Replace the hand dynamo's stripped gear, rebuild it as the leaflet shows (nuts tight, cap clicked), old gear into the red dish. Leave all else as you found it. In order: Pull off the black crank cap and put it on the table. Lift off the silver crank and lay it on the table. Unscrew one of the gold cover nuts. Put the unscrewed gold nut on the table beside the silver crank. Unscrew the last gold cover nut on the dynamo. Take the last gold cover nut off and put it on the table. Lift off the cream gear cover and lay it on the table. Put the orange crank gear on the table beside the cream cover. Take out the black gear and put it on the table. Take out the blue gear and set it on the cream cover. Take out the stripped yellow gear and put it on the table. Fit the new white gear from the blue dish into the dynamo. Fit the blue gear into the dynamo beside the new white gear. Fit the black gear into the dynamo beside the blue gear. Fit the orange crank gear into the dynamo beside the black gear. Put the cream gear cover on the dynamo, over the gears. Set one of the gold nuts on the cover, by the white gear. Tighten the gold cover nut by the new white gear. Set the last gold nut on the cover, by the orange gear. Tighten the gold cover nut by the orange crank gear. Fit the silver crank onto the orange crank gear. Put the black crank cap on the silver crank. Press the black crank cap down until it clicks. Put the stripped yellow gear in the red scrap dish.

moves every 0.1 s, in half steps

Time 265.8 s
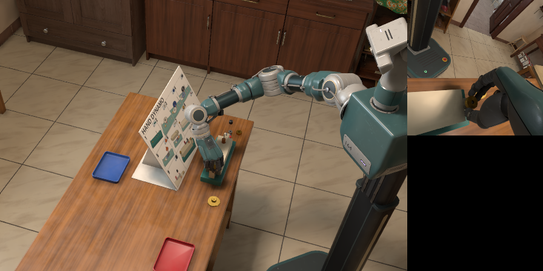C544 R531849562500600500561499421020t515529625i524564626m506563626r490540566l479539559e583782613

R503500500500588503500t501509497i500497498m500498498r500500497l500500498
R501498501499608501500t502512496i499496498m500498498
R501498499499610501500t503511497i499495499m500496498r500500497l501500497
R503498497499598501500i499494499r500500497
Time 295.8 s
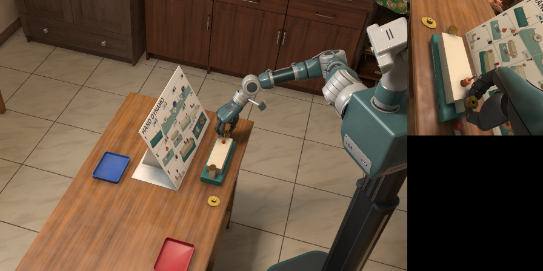C544 R545849611500600501417500445025t515527624i524567625m507567625r490542560l479540555e640772629

Rt500504500i500495500m500495500r500498506e501510496
R501498499500502500500i500494500
Rt500506500m500495500e507520490
R501498499500504500500t501504499i499499499m500500499e507524487
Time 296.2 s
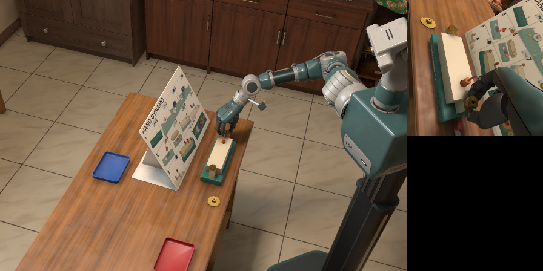C544 R545849611500600501416500445020t514529625i524563626m507564626r490540566l479539559e641774628

R501500499500530500500t501508498i499497498m499498498r500500498l500500498e527550468
R501500499500564500500t502512496i499495498m499496497r500500497e551584439
R503498497499588501500t502511497l501500497e552602417
R501498496499598501500i499493498m500495498r500500497
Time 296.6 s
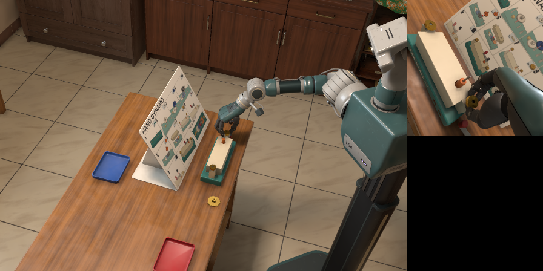C544 R546849611500600500402500481018t514531624i524564625m506564624r490540563l479539557e649789617

R501500496501602501500m500495499r500500497l501501498e513610389
R500500494501604501500i498492498l500500498e490606384
R501498496500606500500r500500497l500500498
R500498497500608500500e440582388
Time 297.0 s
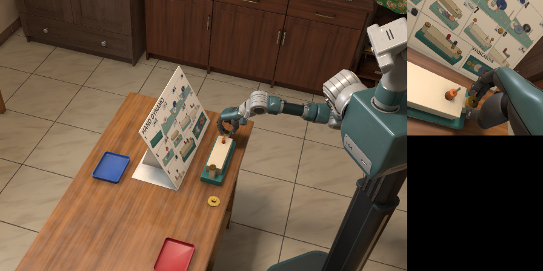C544 R546849610500600500415500552018t514531624i524564625m506564625r490540560l479540555e649810594

R500500497500608500500r500501497l500501498e424562411
R500500497500608500500e414542434
R500498497501592499500
R500498497501552499500r500501498l500501498
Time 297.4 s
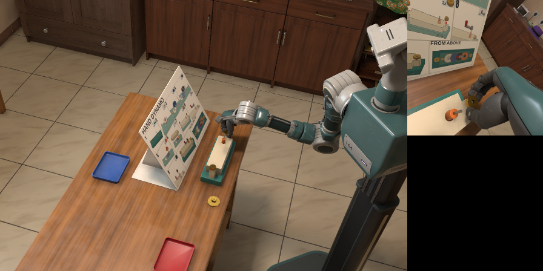C544 R546849610499600499466500594018t514531624i524564625m506563625r490541558l478541553e633821577

hold
hold
Rt502507498i499495498m500496498r500501499
R500498500500490500500t501503499i500498499m500499499r500501500
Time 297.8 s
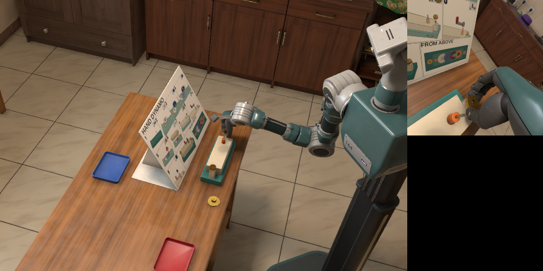C544 R545849610500600500480500598018t514531624i524564625m506563625r490542556l478541551e631821575

R501498501501454499500t500499500i500501500m500501500r500500501
R501498501501416499500m500501500e575460581
R503498500501396499500t500499500i500502500m500502500r500499500
R503498500500392500500t500498500i500503500m500503500
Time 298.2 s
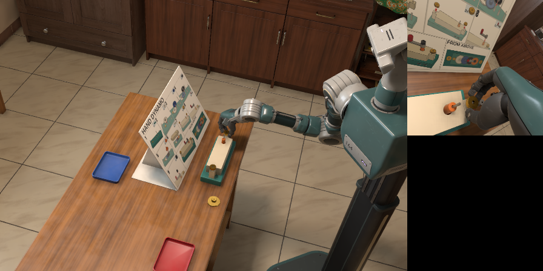C544 R545849610501600501435500576021t514529624i524565625m506565625r490542557l478541551e643814589

R503498500500392500500
R501498501500392500500r500499502l500499501
R500498500500398500500t501499500r500500504l501497503
R499498499499406501500r500499503l501498505
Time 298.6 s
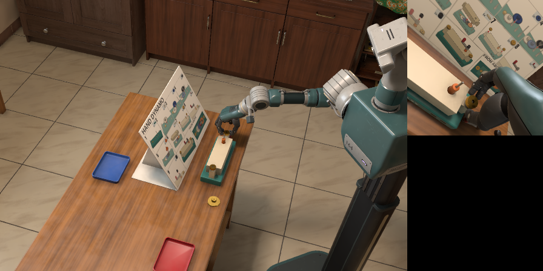C544 R546849611501600501401500511025t514527624i524568625m506567625r491541558l478540552e651792614

R499498499499412501500r500499506
R500498500500416500500m501500500l500500502e445400572
R499498501501424499500l500500502e453466530
R497498500500450500500r500500502
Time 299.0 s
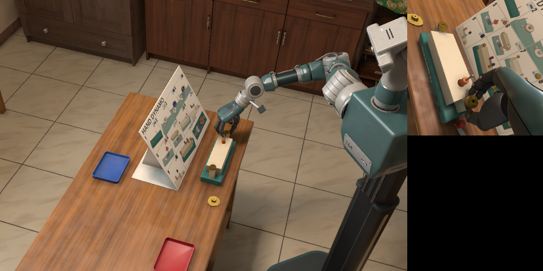C544 R546849611500600501412501452026t515527624i524568625m506567625r491540564l479539556e642774628

R498498496499478501500l500500502
Rr499500502l500500502
hold
hold
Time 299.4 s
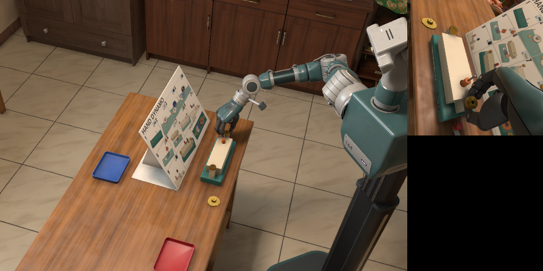C544 R545848611499600500417500444026t515527624i524568625m507567625r490540566l478539559e641775628

hold
hold
R500500500l501500501
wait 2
R500500497
hold
Rt500504500i500495500m500496500
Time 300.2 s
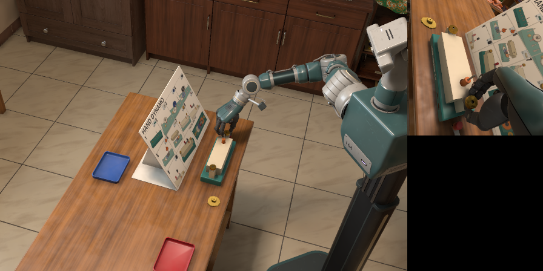C544 R545849611499600500417500444026t515527624i524568625m507567625r490540566l479539560e641775628

R501498496500502500500e502514491
Rt500504500i500495500m500495500e507522487
R501500496500504500500t500501500i500499500m499500500e507522487
R503500497500520500500t501505498i499498499m500499499r500501498l500500499e519540474
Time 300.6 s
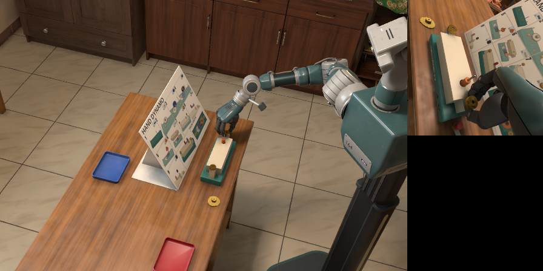C544 R545849611499600500416500446020t514529625i524564626m506563625r490540566l479539560e642778626

R503500497500556500500t502508498i499497499m500498499r500500497l500500497e543580439
R503500497500586500500i499496499l501500497e550600413
R501498496500600500500t501507499i499495499m500496499r500500497
R501500496499606501500t502508498i499494498m499495498r500500497l501501497e514606385
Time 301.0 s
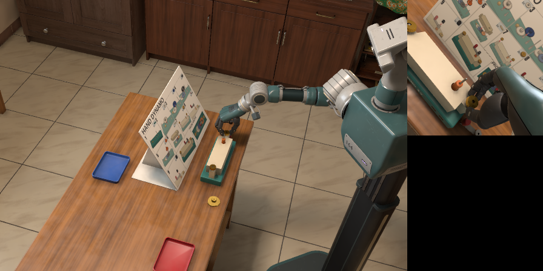C544 R546849610500600500400500505018t514531624i524564626m507564625r490540563l479539557e651796610

R500500497499608501500t502509498i499493498m499494498e491604377
R500500497500608500500r500500497l500500498e464592380
R500500497501608499500r500501497l500500498e444572399
R500500497500608500500l500500498e429554424
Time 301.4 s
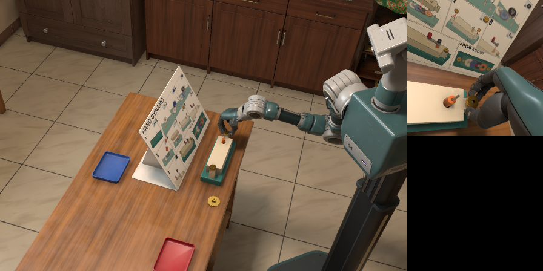C544 R546849610500600499432500574017t515531624i524564625m506563625r490540559l479540553e645815586

R500500497500608500500r500501497l500501498e419536452
R500498497500594500500e419526461
R500498497501556499500
Rt502510497r500501499l500501499
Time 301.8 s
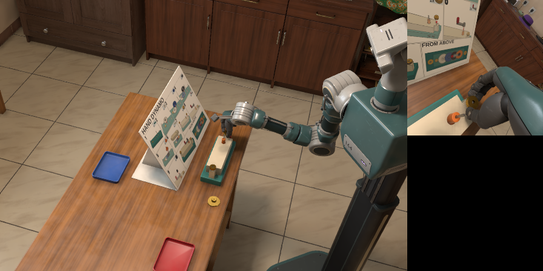C544 R545849610499600500479500598017t514531624i524563625m506563625r490541557l478540552e632821577

R501498499501502499500
hold
Rr500501499
Rt501506499i499496499m500497499
R500498500500498500500t500501500i500499500m500499500r499500500
R501500501500484500500t500499500i500501500m500501500r500499501
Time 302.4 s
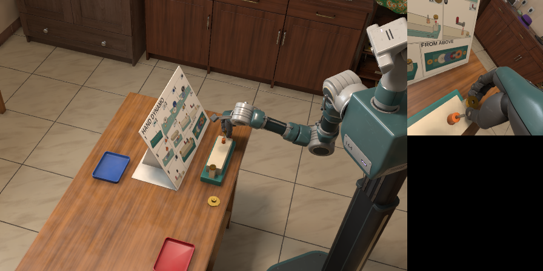C544 R545849610500600500480500598018t514531624i524564625m506563625r490542556l478541551e631821577

R501500501500446500500t500499500i500502500m500502500
R503500500501412499500t500499500i500503500m500502500e578456583
R504498501501396499500t500498500m500502500
R504498501500392500500
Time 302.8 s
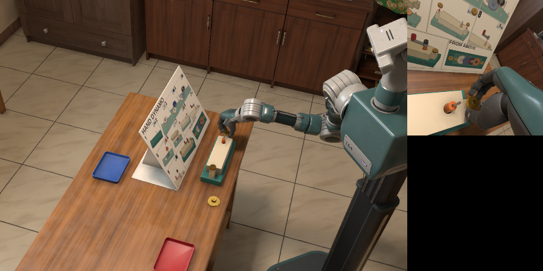C544 R545849610501600500433500574023t514528624i524566626m506566625r490541557l478541551e644813591

R501498499500390500500
R500498497500392500500r500500502l500499501e529376630
R500498497499400501500t501500500r500499504l501497503
R500496500499408501500m501501500l501498505
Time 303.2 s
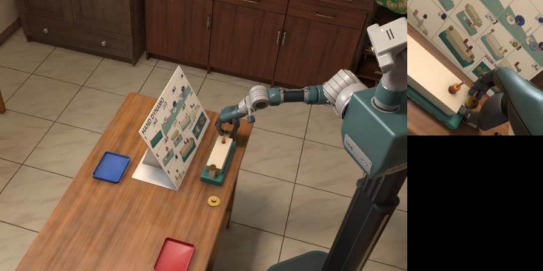C544 R546849610501600501400501507025t514527624i524567626m506567625r490541559l478540552e650790616

R500498500500414500500t501499500r500499506l500499503e451376591
R497498500500418500500l500500502e443412562
R497498500500428500500r500501503l500500502e457474523
R499496499500454503500r500500502
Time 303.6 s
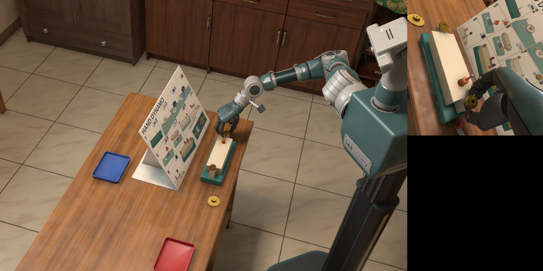C544 R545849611500600501413501451026t515526624i524567626m507567625r490540564l478539556e641772629

Rl501500502
Rr500500501
Rl500500502
Rt500503500i500496500m500497500
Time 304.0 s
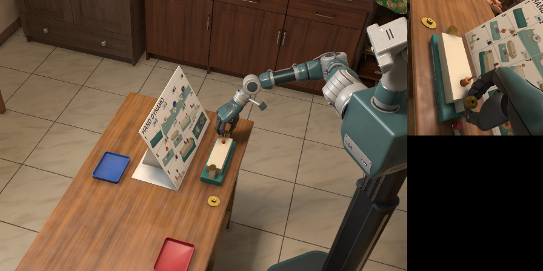C544 R545848611499600500417499444026t515526624i524567626m507567625r490540566l479539558e641774629

R500500497500502497500t500505500i500494500m500495500e497512494
Rm500495500e500518492
Rt500504500i499500500m500496500e501520490
R501500499500508500500t500504499i499497499m500499499e511526485
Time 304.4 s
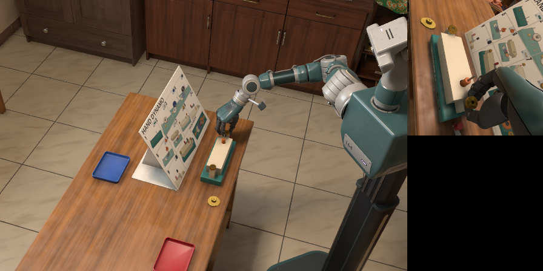C544 R545849611500600500416500445020t515529625i524564626m507564626r490540566l478539559e641776627

R503500497500542500500t501508497i499494498m500497498r500500498l501501498e535564456
R503500497500576500500t501508498r500500497e552594426
R501500496500596500500t502508498l501501497e547604408
R501500496500604500500t503508498i499494498m499496498r500500497
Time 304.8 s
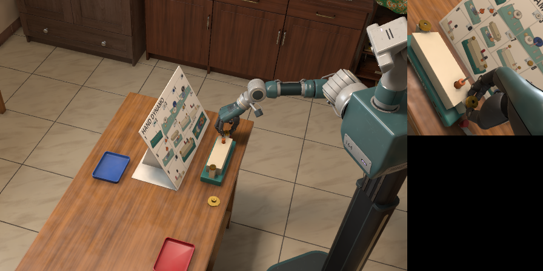C544 R546849610501600500401501487018t514531624i524563626m507564625r490540563l479540557e650792614

R500500497501608501500t503509498i498493498m499494498r500500497l500500498
R500500497501608501500l500500498e478600382
R500500497500608500500r500500497l500500498
R501500499500608500500i499493498l500501498e435568402
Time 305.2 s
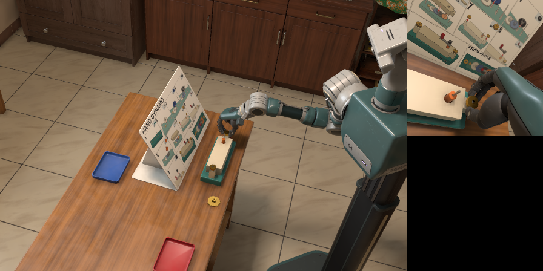C544 R546849610500600499415500552018t515531624i524563626m506563625r491540561l479540555e647813590

R500500497501608499500r500500497l500501498e422548428
R500500497501606499500e415530459
R500498497501574499500r499501498l500501498e437514485
R501498499501532499500
